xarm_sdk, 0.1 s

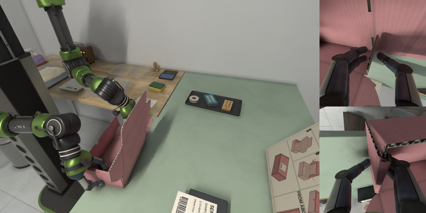R 482 -173 30, 36 22 -91, -17 97 17, 7, tips 0 -12 143, 12 12 145, -12 12 145. L 508 69 42, 45 -25 -86, 5 97 -25, 21, tips 0 18 144, 12 -20 147, -12 -20 146. Base. Camera 818 -402 588, -31 74 -59, 93 36 -4
right.set_servo_cartesian([481.8, -172.9, 29.5, 169.2, 22.6, -174.2])
right.set_gripper_position(44)
right.move_thumb(0.0, -11.8, 142.8)
right.move_index(11.5, 12.1, 145.1)
right.move_middle(-11.5, 11.6, 144.6)
left.set_servo_cartesian([507.6, 69.2, 41.8, -163.8, 26.5, -175.8])
left.set_gripper_position(142)
left.move_thumb(0.0, 18.0, 144.2)
left.move_index(11.5, -20.4, 147.0)
left.move_middle(-11.5, -20.0, 146.3)
base.move(0.0, 0.0, 0.0)

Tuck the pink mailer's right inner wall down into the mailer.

right.set_servo_cartesian([482.0, -172.8, 29.2, 169.1, 22.6, -174.2])
right.set_gripper_position(0)
right.move_thumb(0.0, 0.6, 137.6)
right.move_index(11.5, -0.4, 139.3)
right.move_middle(-11.5, -3.0, 137.7)
left.set_servo_cartesian([507.7, 69.2, 42.8, -163.7, 26.5, -175.7])
left.set_gripper_position(176)
left.move_thumb(0.0, 22.1, 145.3)
left.move_index(11.5, -22.2, 146.9)
left.move_middle(-11.5, -21.6, 146.3)
base.move(0.1, 0.1, 0.0)
